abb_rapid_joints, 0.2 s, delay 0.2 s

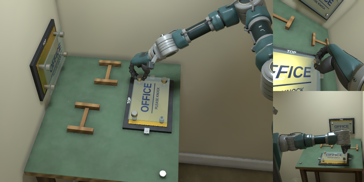R joints 75 104 -105 100 51 -35 62, 361 -598 908, 0 1 -100, 77 -64 -1, 17, tips 14 30 124, 24 62 125, 7 63 125, -10 42 56, -22 42 51. Torso joints 752. Base. Camera 597 399 1919, -15 -67 -73, -98 21 1
MoveAbsJ [75.4,104.4,-105.2,100.4,50.9,-34.9,61.7], vmax, fine, tool0;
g_MoveTo 17.4;
Set_thumb [14.5,30.3,123.9];
Set_index [23.8,62.3,125.1];
Set_middle [6.7,63.1,125.1];
Set_ring [-10.3,41.7,56.3];
Set_little [-21.8,41.9,51.2];
Set_torso [752.5];
Set_base [0.0,0.0,0.0];

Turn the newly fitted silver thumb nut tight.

MoveAbsJ [77.8,95.2,-104.6,100.8,45.9,-69.2,107.4], vmax, fine, tool0;
g_MoveTo 2.3;
Set_thumb [16.3,46.4,118.8];
Set_index [22.7,54.7,122.7];
Set_middle [6.0,55.2,122.1];
Set_ring [-10.3,42.7,55.8];
Set_little [-21.3,41.5,51.5];
